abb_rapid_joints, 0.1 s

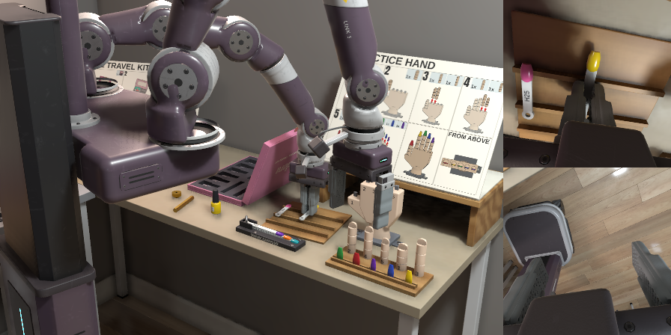R joints 41 16 31 116 0 17 -41, 284 -385 1012, 0 0 -100, 0 -100 0, 94. L joints -24 81 10 56 0 34 46, 513 -12 810, 0 1 -100, 37 -93 -1, 9. Torso joints 827. Base. Camera -478 -1083 1494, 56 74 -37, 80 -61 -1
T_ROB_R: MoveAbsJ [41.3,15.9,31.3,115.9,0.1,16.9,-41.3], vmax, fine, tool0;
T_ROB_R: g_MoveTo 94.0;
T_ROB_L: MoveAbsJ [-24.0,80.7,9.6,55.9,-0.4,34.0,46.1], vmax, fine, tool0;
T_ROB_L: g_MoveTo 9.1;
Set_torso [827.0];
Set_base [0.0,0.0,0.0];

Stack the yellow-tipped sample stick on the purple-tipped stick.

T_ROB_L: MoveAbsJ [-24.2,76.7,11.1,59.8,-0.5,32.5,41.4], vmax, fine, tool0;
T_ROB_L: g_MoveTo 0.1;
